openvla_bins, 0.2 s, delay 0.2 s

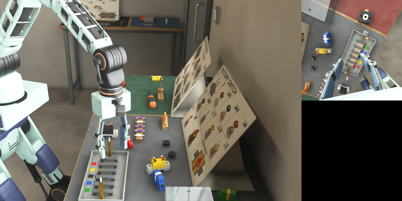R -115 139 936, -3 89 46, -78 27 -57, 66. Base. Camera 681, 2 -89 -45

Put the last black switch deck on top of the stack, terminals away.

132 148 92 128 153 140 122 128 128 128
